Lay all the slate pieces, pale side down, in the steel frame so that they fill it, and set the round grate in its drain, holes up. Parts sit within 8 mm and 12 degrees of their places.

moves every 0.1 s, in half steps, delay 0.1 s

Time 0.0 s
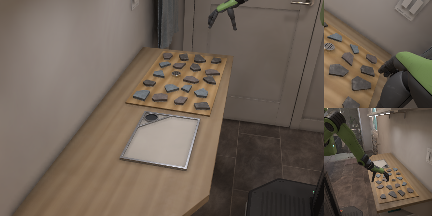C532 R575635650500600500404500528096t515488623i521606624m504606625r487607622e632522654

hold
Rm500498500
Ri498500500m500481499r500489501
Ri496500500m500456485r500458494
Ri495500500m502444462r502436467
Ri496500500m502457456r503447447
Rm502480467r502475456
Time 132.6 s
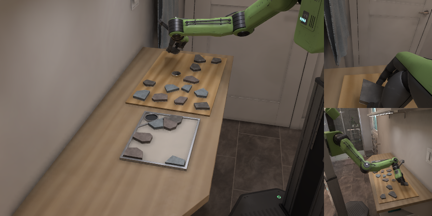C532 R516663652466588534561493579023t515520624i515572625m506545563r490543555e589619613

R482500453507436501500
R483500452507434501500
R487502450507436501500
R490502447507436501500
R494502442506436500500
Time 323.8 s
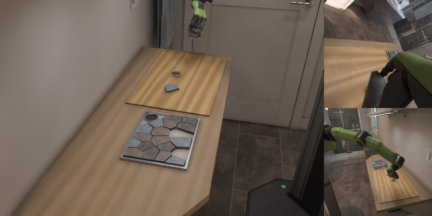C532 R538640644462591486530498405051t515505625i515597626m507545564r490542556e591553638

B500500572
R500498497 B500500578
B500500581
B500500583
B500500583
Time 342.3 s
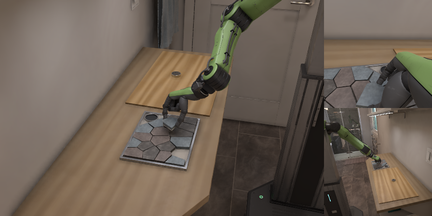C532 R512667497471592473429498571028t514516624i515574625m506545563r490543556e569596556

B500500542
R500500503 B500500529
B500500515
R499500504
hold
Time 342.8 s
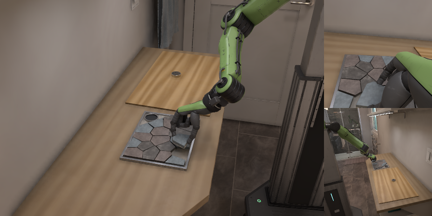C532 R519667476474592469420498560028t514516624i515574625m506545563r490543556e568596543

hold
hold
hold
R499486489502490501500
R497476479500478503500
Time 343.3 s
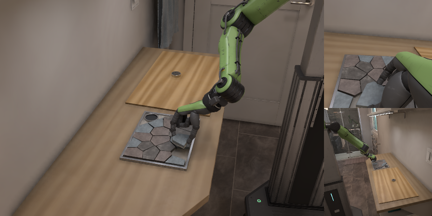C532 R519667477474591469420498560028t514516624i515574625m506545563r490543556e567595543

R497486476500472500500t503519497i502483497
R501506480500472497500
R502512488500482497500
hold
hold
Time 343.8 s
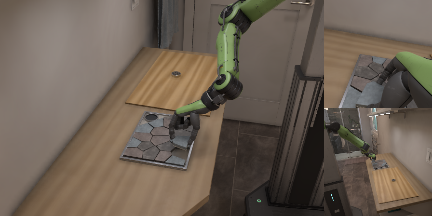C532 R519666472481592464410498543028t515517625i515575625m506545563r490543556e566593544

hold
R501498498
R501498496
hold
hold
hold
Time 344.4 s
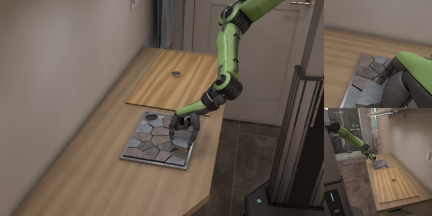C532 R519666472481592464410498543028t515517625i514575625m506545563r490543556e566593544

R500504500t501518496i503482496
R500518500e499516502
R500532500e499532502
R503540500e499542502
R501534498e499536502
R500522500e499522502
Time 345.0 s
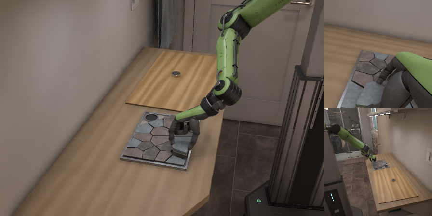C532 R519672472481592464410498543028t515517624i516575625m506545563r490543556e566599544

hold
hold
hold
R499500502
R497500503
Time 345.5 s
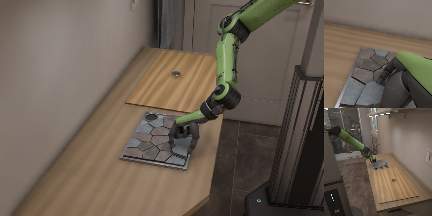C532 R519674472481592464410498543028t515517624i516575625m506545563r490543556e566602544

R497500503
Rt501514498i501486498
Rt500505500i500495500
Rt500499500i500501500
Rt500498500i500502500
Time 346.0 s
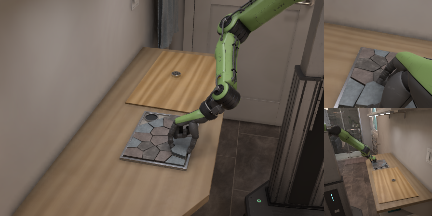C532 R518675472481591464410498543029t515517624i515575626m506545563r490543556e565601544

Rt500497500i500503500
Rt500496500i500504500
Ri500505500m500499505r500498504
Rm500498507r500497506
Rm500498508r500497507
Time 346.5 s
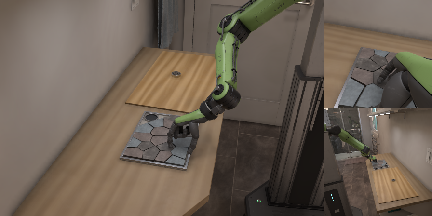C532 R518675472481591464410498543035t515512624i515580626m506544564r490543557e565601544

Rm500500506r500499506
R500498500m500501504
R500490500499500502500m500501503r500500503
R500480500500500503500
R501476498499500504500
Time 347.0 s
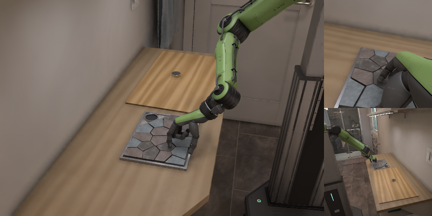C532 R518673472480591464410498543037t515511624i515582626m506543574r490540566e565600545

R503476500499500504500
R503476500499500504500
R500476500500500506500
R500484500
hold
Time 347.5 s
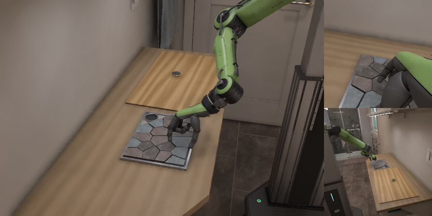C532 R518668472477590464410495543037t515511624i515582626m506543574r490540566e562597546

hold
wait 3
B500500495
B500500485
B500500473
R500500503 B500500461
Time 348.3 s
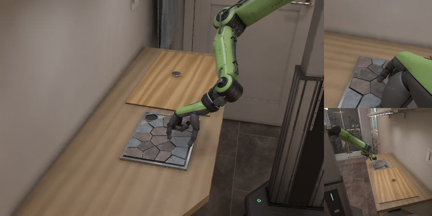C532 R517667474476590464411494544037t515511624i515582626m506543574r490540566e562596548

B500500451
R500500503 B500500443
B500500435
B500500428
R500500503 B500500423
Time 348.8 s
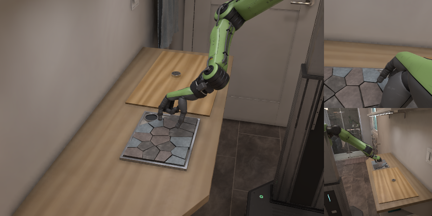C532 R509667503470590469420494560037t515511624i515582626m506543574r490540566e566596567

B500500420
B500500418
B500500416
B500500417
B500500420
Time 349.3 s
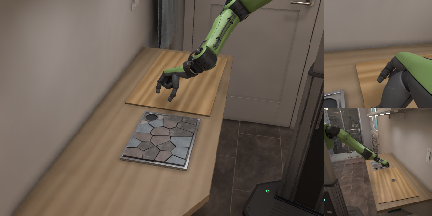C532 R506667551463590479440494580037t515511624i515582626m506543574r490540566e579596596

B500500425
B500500431
B500500439
R500498497 B500500447
B500500456
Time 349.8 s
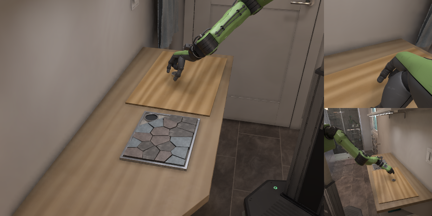C532 R515667593458590489463494593037t515511624i515582626m506543574r490540566e597596617

B500500466
R498500499 B500500477
B500500489
R498500496
hold
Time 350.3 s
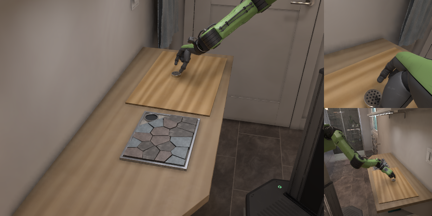C532 R522667610457590494474494596037t515511624i515582626m506543574r490540566e607596625

hold
hold
hold
R495494503503484500500
R489490507507468498500
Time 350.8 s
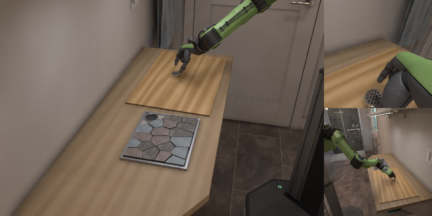C532 R522667609457590494473494596037t515511624i515582626m506543574r490540566e607597624

R488488508510452495500
R486490507511442493500
R488492508509438492500
R491496508509438489500
R494498508508438488500
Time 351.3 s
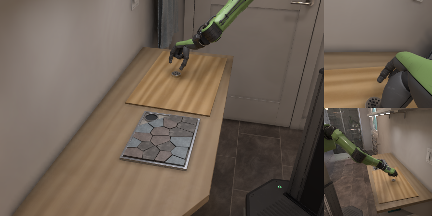C532 R519665611468593483432489572037t515511624i515582626m506543574r490540566e603582633

R495500506509438487500
R498498506507438485500
R502496504507440485500
R503492505506448487500
R505492504505460488500
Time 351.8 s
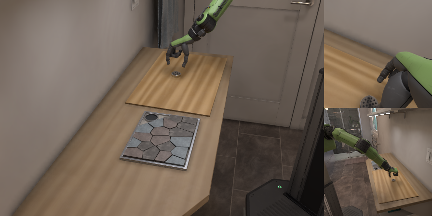C532 R519664613490597479403496525037t515511624i515582626m506543574r490540566e595566635

R502494501502478494500
R501498498501492498500
hold
hold
R500500500
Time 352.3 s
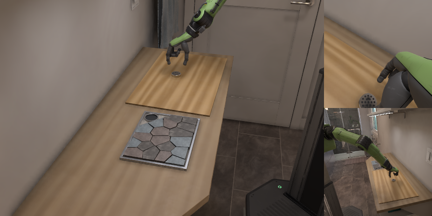C532 R520663613497598480401499511037t515511624i515582626m506543574r490540566e591561635

R500510500e500510500
R500526500e500526500
R500544500e504546501
R498552499e506554502
R497550500e503550500
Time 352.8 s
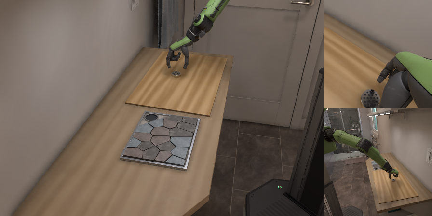C532 R520670613496598479401499512037t515511624i515582626m506543574r490540566e591566635

R498538499e494536498
R498522499e494518498
hold
hold
hold
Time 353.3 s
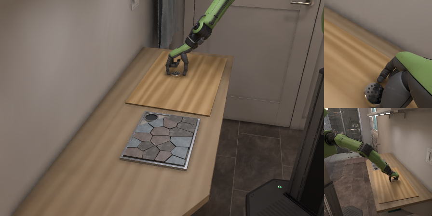C532 R520676613497598480401499512037t515511624i515582626m506543574r490540566e591574635

hold
Rt501502500i500499500
Rt501505500i500496500
hold
Rt500504500i500495500
Rt500504500i500495500
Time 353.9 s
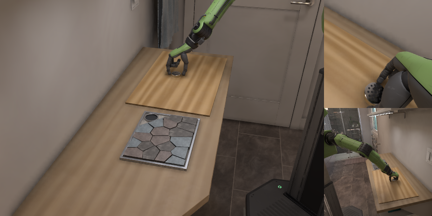C532 R520676613497598480401499512031t515515624i515579626m506543574r490540566e591574635

Rt500504500i500494500
Rt500504500i500494500
Rt500504500i500494500
Rt500504499i500495499
Rt500511498i501489497m500500497r500500497
Rt501517496i502483495
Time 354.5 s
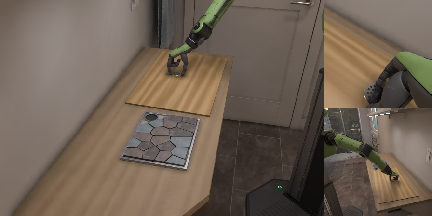C532 R520676613497598480401499512026t515518625i515573626m507543574r490540566e591574635

Rt501518497m500500497r500500497
Rt501518496i502483496m500500497r500500497
Rm500500497r500500497
Rm500500497
Rm500500497r500500497
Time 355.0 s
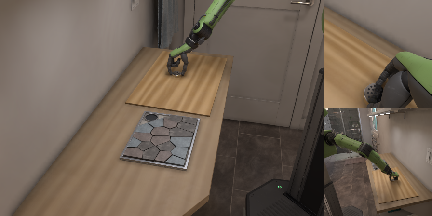C532 R520676613497598480401499512024t515519624i515572625m507544569r490540561e591574635

R500492500e500492500
R500478500m500500497r500501497e500478500
R500462500e498462499
R503456500m500500497r500501498e500456500
R503460500e502462501
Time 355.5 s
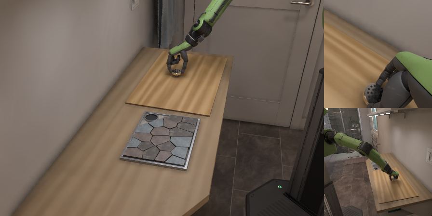C532 R520673613497598480401499512024t515519624i515572625m507544565r490541558e591570635

R503476500e502478501
Rm500501499r500502499e500492500
hold
hold
hold
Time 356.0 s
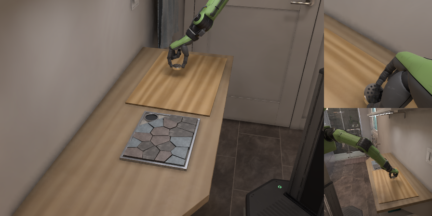C532 R520667613497598480401499512024t515519624i515572625m507544563r490543556e591565635

hold
B500500504
B500500515
B500500532
R498500496 B500500548
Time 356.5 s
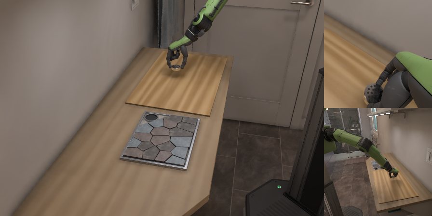C532 R518667610497598479400499509024t515519624i515572625m507545563r490543556e590565634

R498498493 B500500560
B500500568
B500500574
B500500576
R501500498500498500500 B500500573
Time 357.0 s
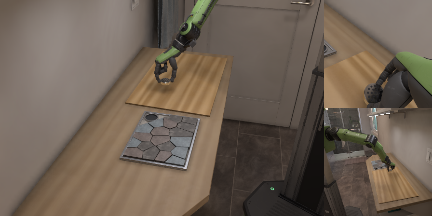C532 R505667572502598479401499486024t515519624i515572625m507545563r490543556e571565614

B500500567
R500500500500500500500 B500500558
B500500545
B500500531
R500500503 B500500515
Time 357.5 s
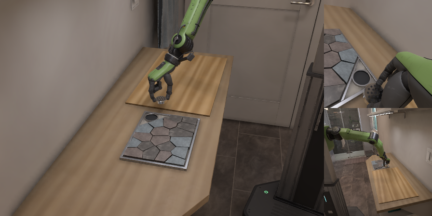C532 R502667537506598480406499465024t515519624i515572625m507545563r490543556e556565590

R499500504
hold
hold
hold
hold
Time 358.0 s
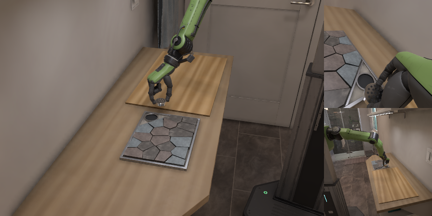C532 R502667535507598480407499464024t515519624i515572625m507545563r490543556e555565587

R492488491
R481474479500498500500
R470460467500496500500
R464454459500496500500
R468458460500496500500
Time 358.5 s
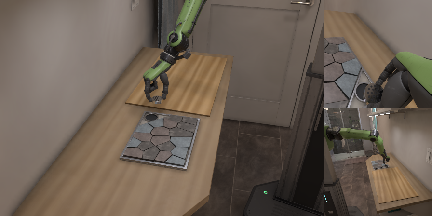C532 R497661530507598480407499462024t515519624i515572625m507545563r490543556e551560583

R476466469
R486480483
hold
hold
hold
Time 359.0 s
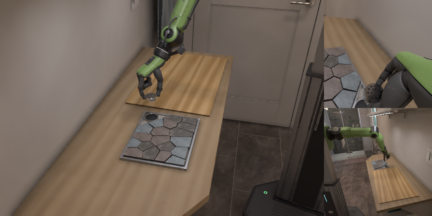C532 R493656524507598480408499461024t515519624i515572625m507545563r490543556e547554576

R500504500
R501516498e498516499
R500532500e498532499
R500548500e502544501
R500556500e502550504
